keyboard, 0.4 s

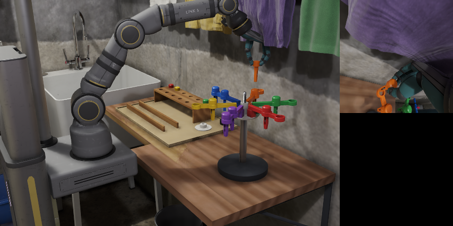R 275 311 1313, 0 100 1, 100 0 3, 17, tips 12 24 104, 17 55 105, 3 52 105. Base. Camera 632, -1 34 94, 100 3 0

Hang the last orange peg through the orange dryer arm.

> d5 f6 s8 e1 x15
